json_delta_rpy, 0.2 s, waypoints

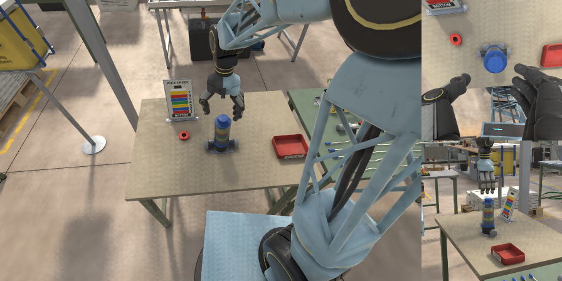R 544 205 286, -1 0 -100, 2 -100 0, 90, tips 0 -58 176, 30 55 178, 0 55 178, -30 55 178. Camera 12 209 828, 58 4 -82, 7 -100 0

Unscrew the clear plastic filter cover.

{"arm": {"position": {"x": 5.3, "y": -15.6, "z": -0.1}, "rotation": {"roll": -0.4, "pitch": -0.6, "yaw": -20.0}, "thumb": {"thumb_x": 0.0, "thumb_y": 0.1, "thumb_z": -0.4}, "index": {"index_x": 0.0, "index_y": -0.1, "index_z": 0.0}, "middle": {"middle_x": 0.0, "middle_y": -0.1, "middle_z": 0.0}, "ring": {"ring_x": 0.0, "ring_y": -0.1, "ring_z": 0.0}}}
